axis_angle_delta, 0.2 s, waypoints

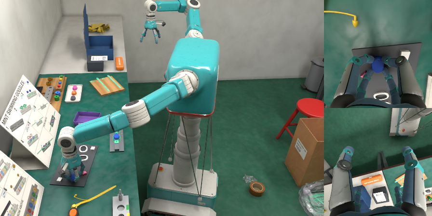R 345 -419 255, -1 0 -100, 69 72 -1, 126, tips 0 -73 123, 72 0 123, 0 72 123, -72 0 123. L 443 661 21, -1 1 -100, 69 72 0, 28, tips 0 20 122, 20 0 123, 0 -22 122, -21 0 123. Base. Camera -75 1558 1043, 13 -82 -55, -98 -19 4

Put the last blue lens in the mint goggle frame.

left position: 0.1 0.0 0.7; gripper: 1.3; thumb: 0.0 -1.0 -0.5; index: -1.5 0.0 -0.7; middle: 0.0 1.5 -0.7; ring: 1.6 0.0 -0.8
base: 0.0 0.0 0.0
